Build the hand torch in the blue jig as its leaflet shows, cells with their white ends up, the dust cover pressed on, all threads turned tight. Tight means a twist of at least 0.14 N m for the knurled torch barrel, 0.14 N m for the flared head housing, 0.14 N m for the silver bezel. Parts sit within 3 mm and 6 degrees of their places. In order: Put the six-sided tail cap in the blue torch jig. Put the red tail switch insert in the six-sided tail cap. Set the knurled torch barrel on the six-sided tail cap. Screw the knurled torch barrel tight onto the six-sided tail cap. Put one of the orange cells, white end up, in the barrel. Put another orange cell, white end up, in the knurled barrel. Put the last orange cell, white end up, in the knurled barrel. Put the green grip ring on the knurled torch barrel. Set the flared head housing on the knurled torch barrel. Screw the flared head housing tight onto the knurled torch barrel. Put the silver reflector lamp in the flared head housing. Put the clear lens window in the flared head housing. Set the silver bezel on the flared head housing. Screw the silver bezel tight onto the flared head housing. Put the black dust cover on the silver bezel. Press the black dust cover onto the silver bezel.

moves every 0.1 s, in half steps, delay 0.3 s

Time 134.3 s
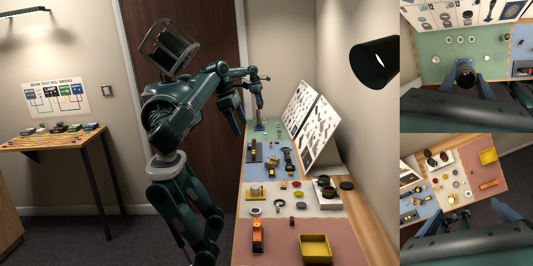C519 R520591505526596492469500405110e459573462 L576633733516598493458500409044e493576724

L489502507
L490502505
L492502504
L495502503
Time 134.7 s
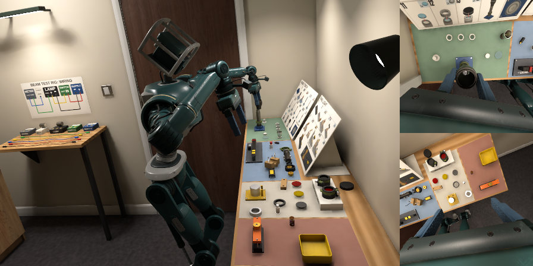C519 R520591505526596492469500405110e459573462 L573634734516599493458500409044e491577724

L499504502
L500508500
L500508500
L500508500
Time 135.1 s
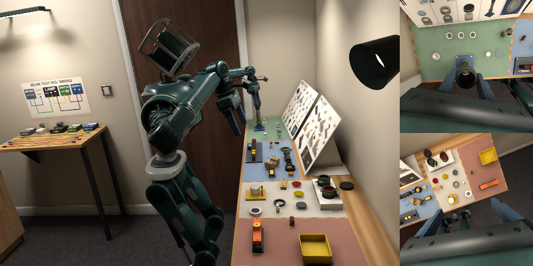C519 R520591505526596492469500405110e459573462 L572634735516598493458500409044e489578725

L500506500
L500506500
L500506500
L500508500
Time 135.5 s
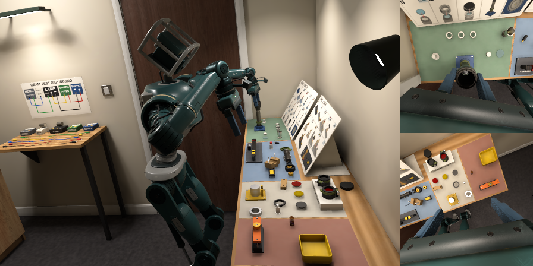C519 R520591505526596492469500405110e459573462 L572636735516599493458500409044e489578725

L498508499
L500500500
hold
hold
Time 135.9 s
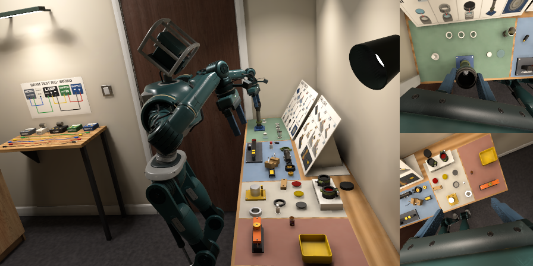C519 R519591505526596492469500405110e459573462 L572637735516599493458500409044e490578725

hold
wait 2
L498500499500500500510
hold
hold
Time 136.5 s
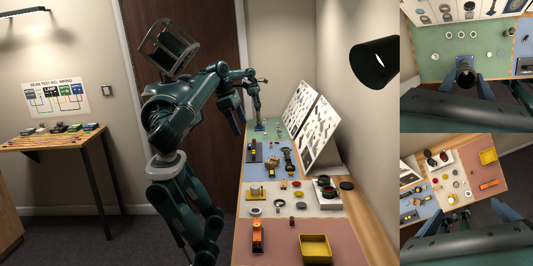C519 R520591505526596492469500405110e459573462 L572637735516599493458500409044e490578725

hold
L500500500500500506500
L499500502504500514500
L499500502509500518500
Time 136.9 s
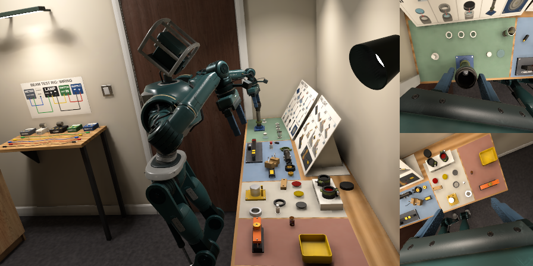C519 R520591505526596492469500405110e459573462 L572637735516599493458500409054e489578725

L497500503510500519500
L497498503507500516500e528498489
hold
L498502499
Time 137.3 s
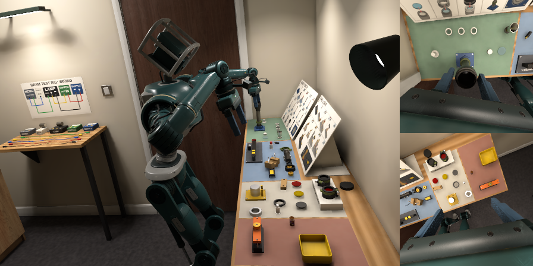C519 R520591505526596492469500405110e459573462 L572637735508600496458500409054e494576723

hold
L500500500502500501483
hold
hold
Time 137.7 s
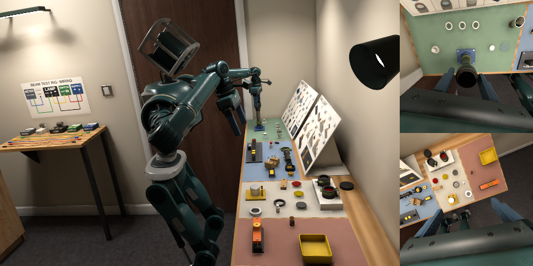C519 R520591505526596492469500405110e459573462 L571637735500600499458499409054e497576722

hold
hold
L500500500500500500492
hold
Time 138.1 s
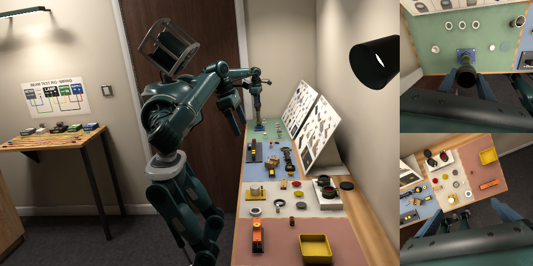C519 R520591505526596492469500405110e459573462 L571637735500600500458500409044e498576722

hold
L500500500500528500500
L500500500498558499500
L500500500498580499500
L500500500498594499500
L501500498498602499500
L500500500498604499500
